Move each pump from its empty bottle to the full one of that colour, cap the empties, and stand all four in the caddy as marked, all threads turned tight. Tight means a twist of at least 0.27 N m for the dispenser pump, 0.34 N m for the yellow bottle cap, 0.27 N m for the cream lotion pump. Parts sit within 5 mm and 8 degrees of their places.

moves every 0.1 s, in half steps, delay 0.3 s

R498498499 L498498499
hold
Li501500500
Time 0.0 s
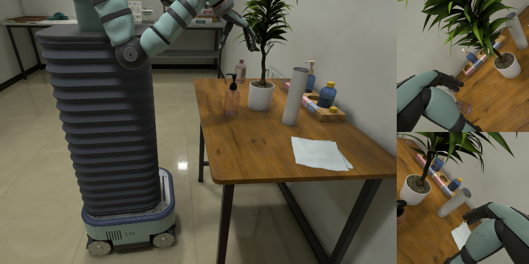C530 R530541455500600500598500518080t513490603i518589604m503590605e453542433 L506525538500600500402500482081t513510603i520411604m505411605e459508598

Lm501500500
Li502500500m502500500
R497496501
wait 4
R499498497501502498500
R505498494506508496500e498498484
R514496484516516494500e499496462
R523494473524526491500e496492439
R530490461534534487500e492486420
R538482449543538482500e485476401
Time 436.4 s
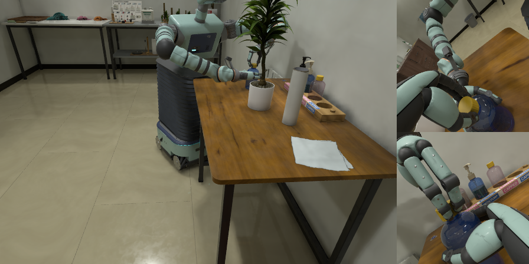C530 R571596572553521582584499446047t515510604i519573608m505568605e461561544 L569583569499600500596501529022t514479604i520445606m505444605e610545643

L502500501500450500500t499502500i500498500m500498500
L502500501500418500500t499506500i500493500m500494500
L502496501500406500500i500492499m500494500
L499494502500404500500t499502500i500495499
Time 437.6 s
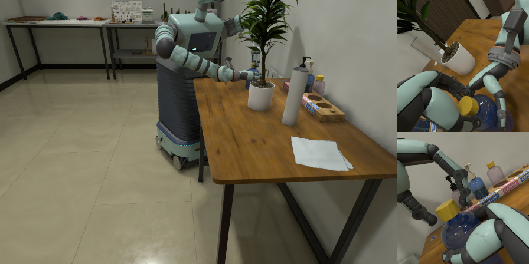C530 R571596572553521582584499446047t515510604i519573608m505568605e462560544 L569583569499600500474500597036t513485604i520436605m505436606e605519650

L497494501501402498500t500492500i500508500m500509500
L497496503502410496500t500489500i500512500m500513500
L498496504500444496500t500496500i500504500m500503499
Lt501496499m500502498
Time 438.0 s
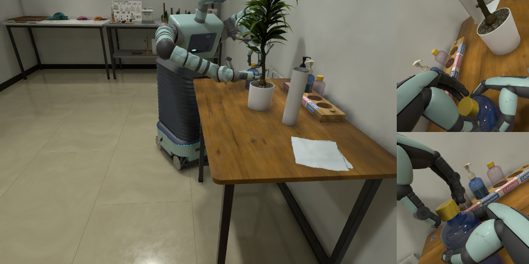C530 R571596572553521582584499446047t515510604i519573608m505568605e461561544 L569583569499600500415499553033t513483604i520438605m505438606e586508638

Lt502490497i499503498m499505497
L501496503500506500500t502489497i499505498m499506497
L499496502502544501500t501492498i499504499m500505498
L502498501502584501500t501491498i499506499m500507498
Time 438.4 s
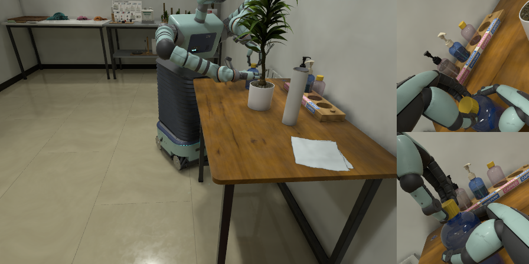C530 R571596572553521582584499446047t515510604i519573608m505568605e461561544 L569583569500600499402501522024t512479604i520442606m506442605e578506634

L501498503499602502500t500491498i499507499
L501496503499606502500t500489497m500507498
L500498500500604500500t500488497i499508498m500508498e584558557
L500498500499604502500t500487496m500508497
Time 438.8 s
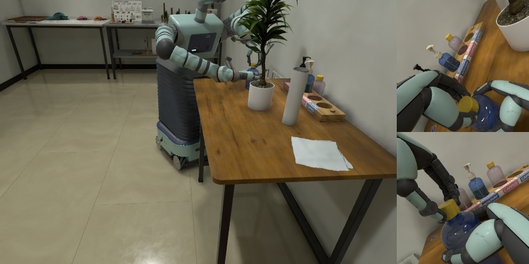C530 R571596572553521582584499446047t515510604i519573608m505568605e461561544 L569583569500600500421500561022t514478604i520443605m505443605e594512642

L499498502499606502500
L501498503499606502500
L500498500499606502500
L500498500499604502500
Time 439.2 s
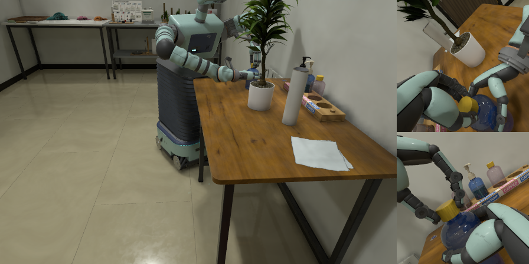C530 R571596572553521582584499446047t515510604i519573608m505568605e461561544 L569583570500600501490499599022t513477604i520443605m505443605e609524654

L500498500500604500500
L500498500500606500500
L497498501500608500500
L497498501500600500500t500490498i499505499m500505499e459546425
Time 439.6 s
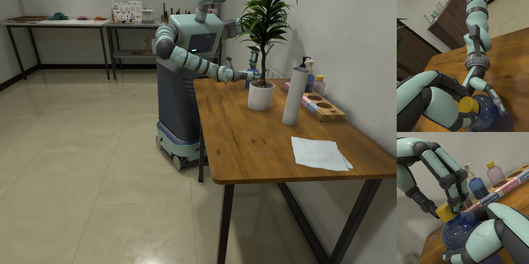C530 R571596572553521582584499446047t515510604i519573608m505568605e461561544 L569583570500600501564499577022t513478604i520444605m505444605e614539652

L497496501500560500500t500496499i500502499m500502499
Lt500501500i500499500m500499500
L499498502501500498500i500498500m500498500
L499498502501498498500t500501500i500497500m500497500
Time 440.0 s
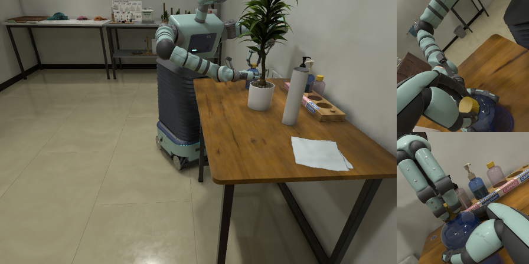C530 R571596572553521582584499446047t515510604i519573608m505568605e461561544 L569583569499600500599501513022t513479604i520444605m505444605e608548640

Lt500501500i500497500m500497500
Lt500504500i500495500m500495500
Lt499505500
Lt499503500i500497500m500497500
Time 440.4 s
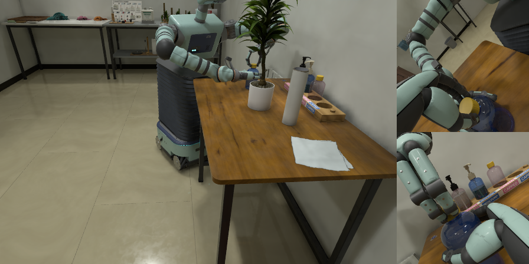C530 R571596572553521582584499446047t515510604i519573608m505568605e461561544 L569583570500600500599500510027t513481604i520441605m505441605e608548639

L502500501
hold
L500500500
L500500500
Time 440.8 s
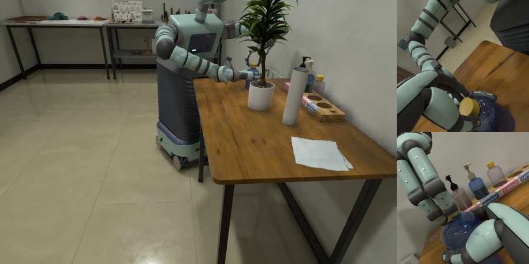C530 R571596572553521582584499446047t515510604i519573608m505568605e461561544 L569583569500600500599500510036t513485604i520437605m505437605e608548639

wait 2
L502498501500494500500
L502498501500482500500
L499498502500448500500
L499498502500414500500
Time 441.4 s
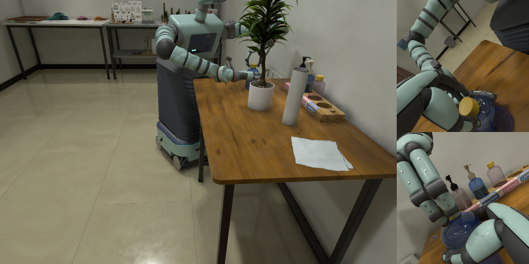C530 R571596572553521582584499446047t515510604i519573608m505568605e461561544 L569583569500600500599500512036t513485604i520437605m505437605e608548640

L501498503500402500500
L502498501499398502500
L500496500497398501500
L497496501498398499500
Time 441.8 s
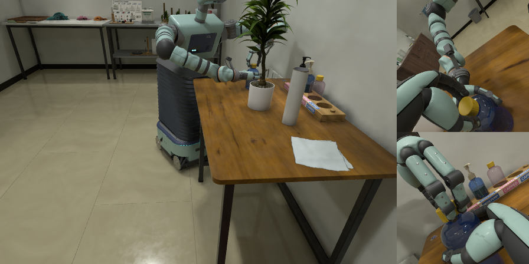C530 R571596572553521582584499446047t515510604i519573608m505568605e461561544 L569583569501600501578499563036t512485604i520437605m505437605e614544650

L497498501498398499500
L497498501497398501500
L500496500498398499500
L500496500500396500500
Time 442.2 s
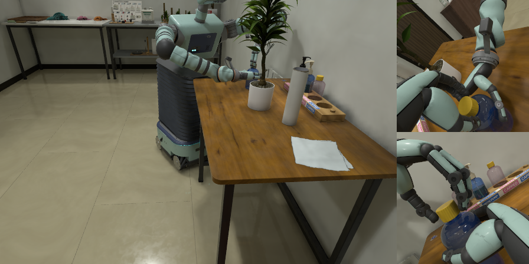C530 R571596572553521582584499446047t515510604i519573608m505568605e461561544 L569583570500600501510499600036t512485604i520437605m505437605e612531654

L498496499500396500500
L500496500502396496500t500496500i500503500m500503500
L500496500502396496500t500491500i500508500m500509500
L500496500500404496500t500488500i500512500m500512500
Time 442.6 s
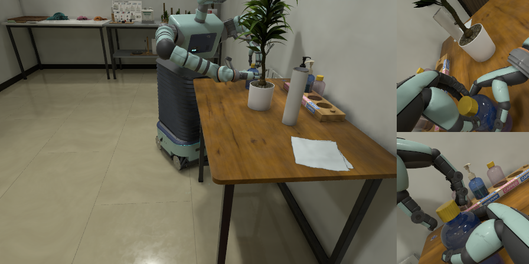C530 R571596572553521582584499446047t515510604i519573608m505568605e461561544 L569583570498600500436499577036t512485604i520437605m505437605e601519644

L500496500500442496500t500497500i500501500m500501500
L500496500501480498500t501494498i499501499m500501498
Lt503488496i499503498m500505497
L501498503500508500500t503486496i499506498m500507497
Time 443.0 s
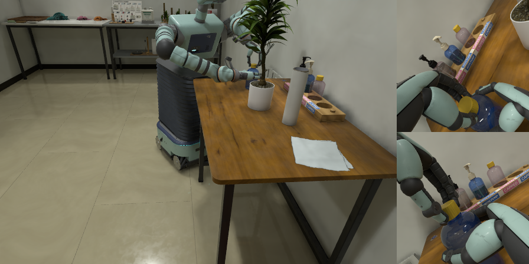C530 R571596572553521582584499446047t515510604i519573608m505568605e461561544 L569583569500600499403500523023t512479605i520443606m505443606e583511634

L501498503500546500500t502486496i499507498m500508497
L502498501500584500500
L502498501500600500500m500507498
L502498501500604500500e589556560
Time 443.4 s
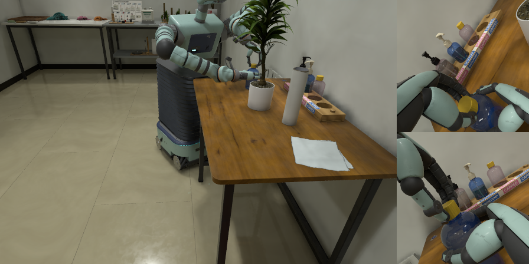C530 R571596572553521582584499446047t515510604i519573608m505568605e461561544 L569583569500600500407500537022t513477604i520443605m505443605e587512636

L502498501499606502500
L500498500499606502500
L500498500499606502500
L500498500499604502500
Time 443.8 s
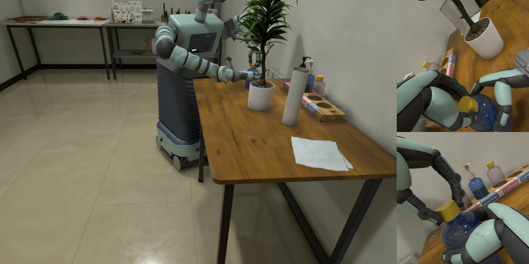C530 R571596572553521582584499446047t515510604i519573608m505568605e461560544 L569583569500600501461500592022t513477604i519443605m505443605e606523648

L500498500499604502500
L500498500501604503500
L500498500501606503500
L498498499499606502500
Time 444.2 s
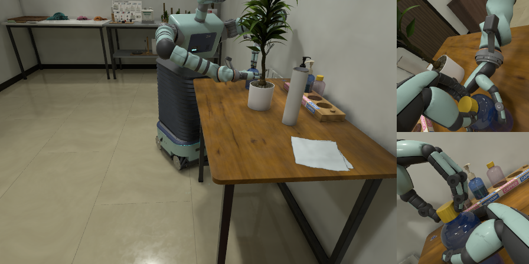C530 R571596572553521582584499446047t515510604i519573608m505568605e461561544 L569583570501600500539499592022t513477604i519443605m505443605e614536655

L498498499499606502500
L497498501502600501500t500490497i500505499m500505498
L497498501502560501500t500497500i500502500m500502500
Lt500501500i500499500m500499500
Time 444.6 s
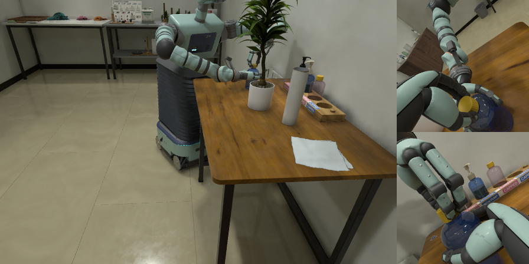C530 R571596572553521582584499446047t515510604i519573608m505568605e461561544 L570583569500600500594500535022t514477604i520443605m505443605e611547645

L498496504501496498500t500501500i500498500m500498500
L499498502501482498500t500501500i500498500m500498500
L500500500501450498500t500501500i500497500m500497500
L499500502500420500500t500503500i500496500m500496500
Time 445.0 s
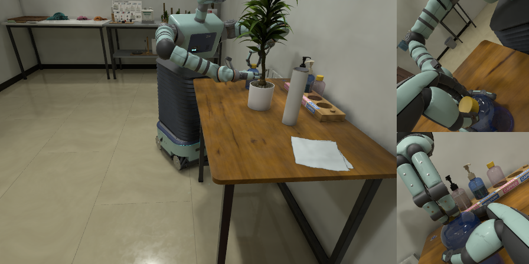C530 R571596572553521582584499446047t515510604i519573608m505568605e461561544 L569583569500600500599500512025t514480605i520442605m505442605e608549640

L501498503500408500500t500503500i500498500
L501498503499406502500
L500498500497406501500t500502500i500499500m500499500
L498498499500404500500m500499500
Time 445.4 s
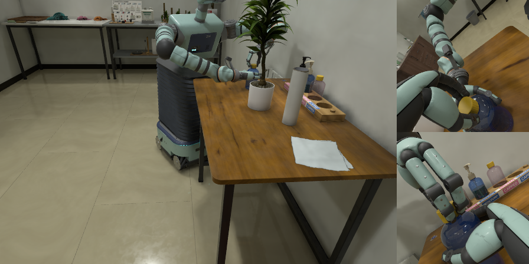C530 R571596572553521582584499446047t515510604i519573608m505568605e461560544 L569583569501600501580499560032t514482605i520438605m505438605e613545649

L497496501500404500500t499501500
L499496502498404499500i500499500
L500498500498404499500
L500498500498406499500t500501500
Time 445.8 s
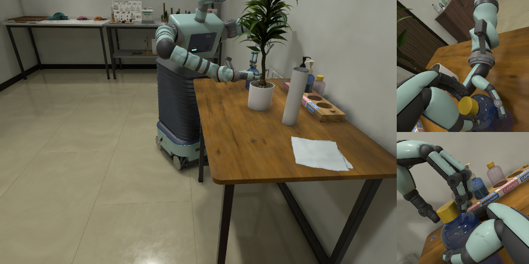C530 R571596572553521582584499446047t515510604i519573608m505568605e461560544 L569583569500600501519499598034t513484605i520437605m505437605e613534654

L500496500500406500500e440444447
L498496499501410498500
L500496500500444496500
hold
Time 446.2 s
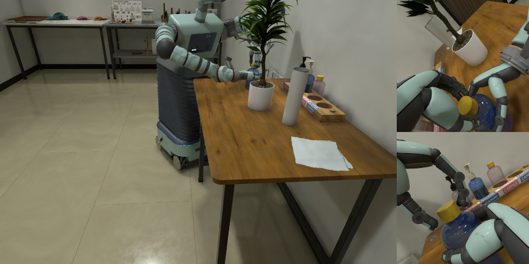C530 R571596572553521582584499446047t515510604i519573608m505568605e461561544 L569583569498600500449499586035t513485605i520437605m505437605e604522647

hold
hold
L502500501500498500500t500497500i500502500m500503500
L504500502t500491500i500508500m500508500
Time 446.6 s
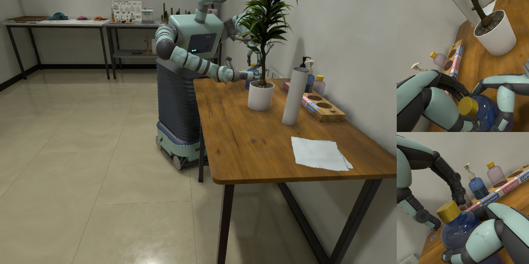C530 R571596572553521582584499446047t515510604i519573608m505568605e461561544 L569583569500600500430500571036t513485605i520437605m505437605e598518642

L504498502500500500500t500488500i500511500m500512500
Lt500494500i500506500m500503500
Lt501490497i499502499m500502498
L502500501500504500500t502476491i498508497m499508495
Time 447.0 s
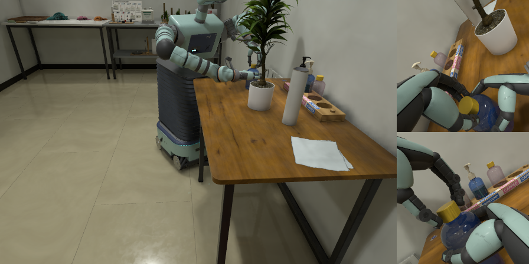C530 R571596572553521582584499446047t515510604i519573608m505568605e461561544 L570583569500600500429500571024t513479605i520443605m505443606e599518642

L502500501500528500500t504465483i498515494m499515492
L502498501500552500500
L502498501500562500500t503466484i498518494m500517493
L502498501500564500500
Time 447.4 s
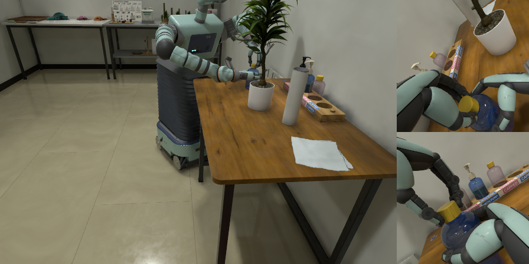C530 R571596572553521582584499446047t515511604i519573608m505568605e461561544 L569584570500600500436500577020t513477604i520443605m505444604e601520644

L503498499499566502500
L500498500499568502500
L500500500500568500500
L500500500500568500500
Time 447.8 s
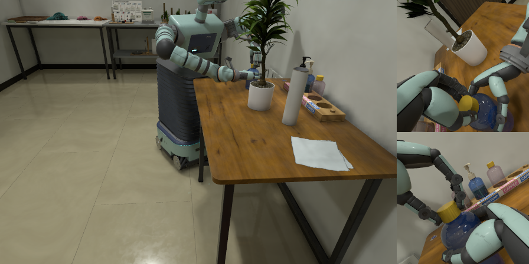C530 R571596572553521582584499446047t515511604i519573608m505568605e461561544 L570584570500600500480500598020t513477604i520444605m505444605e610528651

L502500501499568502500
L500500500501568503500
L500500500502568501500
L499500502500564500500
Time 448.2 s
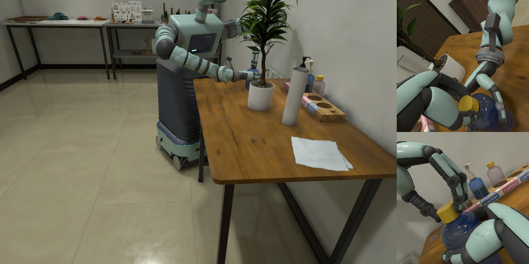C530 R571596572553521582584499446047t515510604i519573608m505568605e461561544 L570584570500600500532500595020t513477604i520444605m505444605e615536655

L499500502500540500500
L497500503500514500500
Lt497466483m500515493
hold
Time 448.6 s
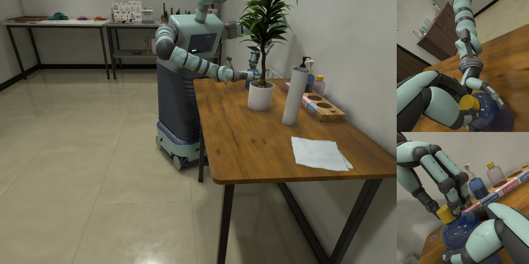C530 R571596572553521582584499446047t515510604i519573608m505568605e461561543 L570584569500600500568501574020t518476604i520443605m505446605e615543653

L498500504502506501500
L498500504503524499500
L497500503501544498500t495467484i498519493
L497502503501554498500e484518467
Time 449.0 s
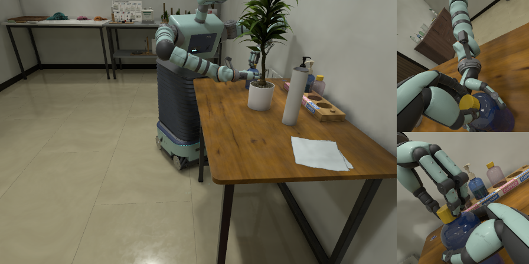C530 R571596572554521582584498445047t515510604i519573608m505568605e461562544 L570584569499600500569501572019t518476604i520443605m505446605e615544652

L498502504501556498500
L498502504501556498500
L498502505503556499500
L498502505503556499500t492467484m501512495
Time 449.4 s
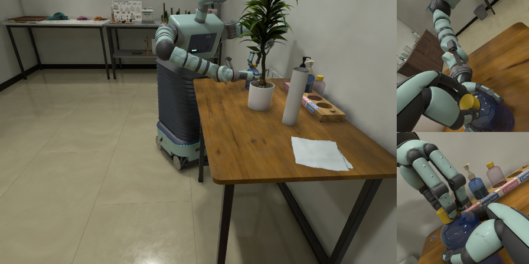C530 R571596572554521582584498445047t515510604i519573608m505568605e461562544 L570584569500600499590501543019t518476604i521442605m504447604e612547647

L498502505501552498500
L498502505501534498500t487467483m501509495
hold
Lt484467482i497521492m501507496
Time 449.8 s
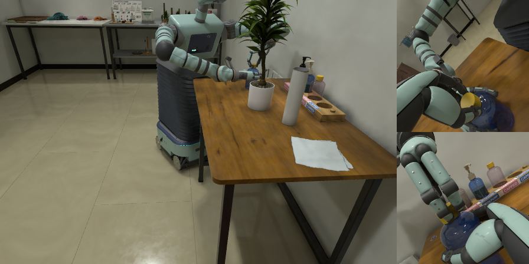C530 R571596573554522581583498445047t516510604i519573608m505568605e460563544 L570584569499600499600501506017t524476604i520442605m504450604e607549638

hold
L499502506503500497500
L499502506503474497500t483467483
L499502508501454498500t488474489i499517495m501506497
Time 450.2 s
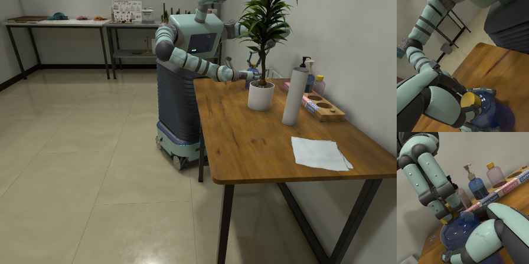C530 R571596573554522581583498445047t516510604i519573608m505567605e460563544 L570584569499600499600501501016t524475603i519442605m503451603e606550637

L498502510501468498500t496491498i500506499m501503499
L499502508503490499500t504500500i499500500m500501500
Lt504500499i500499500m500501499
Lt502500499i500498500m500499500
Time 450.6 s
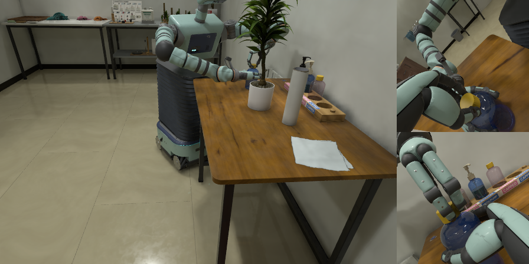C530 R571596573554521581584498445047t516510604i519573608m505567605e460562544 L570584569499600499597501526019t521477604i519441606m503449604e610549643

Lt501501499i500498500m500498500
Lt499506500i500494500m501492501
Lt494511501i500492500m501485501
Lt492508501i501495500m501485501
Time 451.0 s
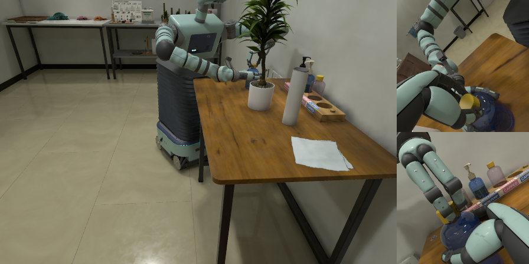C530 R571596573553521582584498446047t516510604i519573608m505567605e461562544 L570584569499600500597501525022t524478603i519439606m502448604e610549643

Lt492504501i501499500m502492501
L500498500500494500500t495501500i501502500m502499500
L500498500500468500500t497500500
L502496501501442498500t498500500
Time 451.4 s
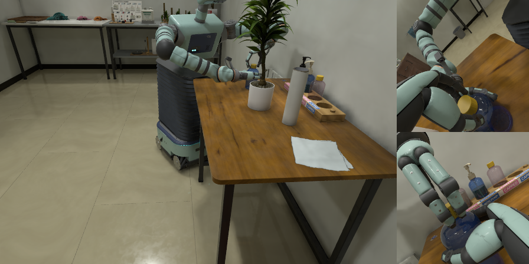C530 R571596572553521582584499446047t516510604i519573608m505567605e461561544 L570584570500600500597500525042t516487604i519433606m504432605e610549643

L499496502500432500500m500501500
L499496502499430502500
L500496500500430500500
L500494500500430500500
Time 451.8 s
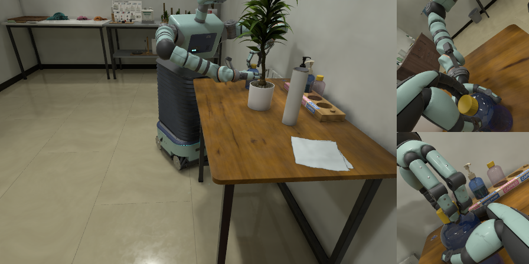C530 R571596572553521582584499446047t516510604i519573608m505567605e461561544 L570584569500600500581500559041t513487605i520434606m505434605e614547649

L499494502500430500500
L497496501498432495500
L494500499497448472500
L489500500500466450500
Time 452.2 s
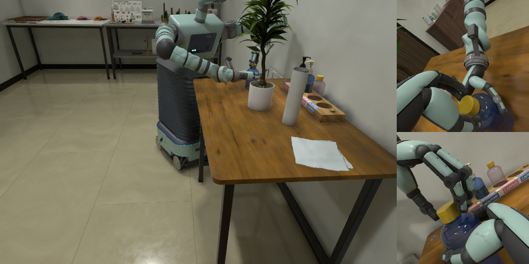C530 R571596572553521582584499446047t516510604i519573608m505567605e461561544 L570583570500600501539499592040t513487605i520434606m505434605e615538655

L488500497501472439500
L490502498501474435500
L490504498501474433500
L490504498503474434500t500503500i500497500m500497500
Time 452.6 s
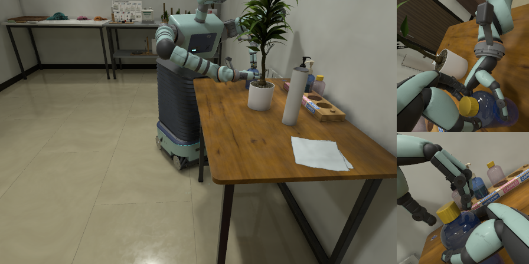C530 R571596572553521582584499446047t516510604i519573608m505567605e461561544 L569584569531595503507495600040t513487605i520434606m505434605e606527646

L492504499503474434500t500504500i500496500m500496500
L495504498502476437500
L495500498502486461500
L497498501
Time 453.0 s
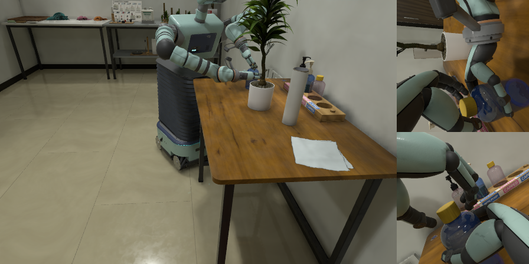C530 R571596572553521582584499446047t516510604i519573608m505567605e461561544 L569584569571569514484496599045t513489605i520432606m505432605e584517630

R501508503
hold
Lt500496500i500502500m500503500
L501500503t500494500i500504500m500505500
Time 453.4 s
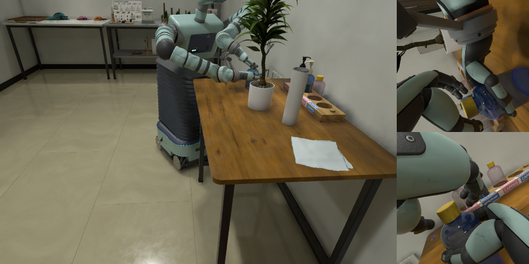C530 R571596572553521582584499446047t516510604i519573608m505567605e461561544 L569584569580556519478499597048t513491605i520431606m505431605e575516625

L502500505i500505500
Lt500495500i500505500m500505500
Lt500496500i500506500m500505500
Lt500496500i500506500m500505500
Lt500496500i500506500m500505500
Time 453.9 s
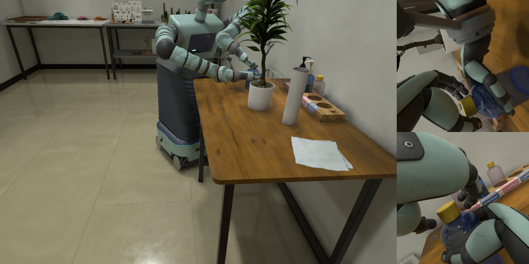C530 R571596572553521582584499446047t516510604i519573608m505567605e461561544 L569584570580556519478499598038t513486605i520435606m505435605e575516625

Lt500496500i500506500m500504500
Lt500496500i500501500m500505500
Lt500496500m500499500
Lt500491498i499508498m500504499
